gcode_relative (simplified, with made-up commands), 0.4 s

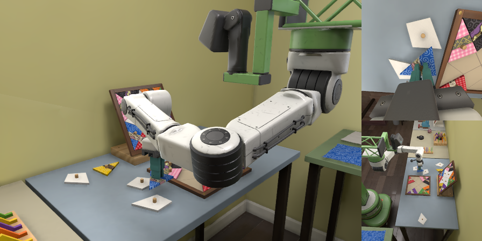R 679 244 903, 0 1 -100, 29 -96 -1, 10. Base. Camera 70 769 1290, 67 -69 -26, -72 -70 0

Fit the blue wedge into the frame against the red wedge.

G91 G1 X-33.9 Y-73.9 Z-2.7 A0.0 B-0.3 C27.8 S0.4
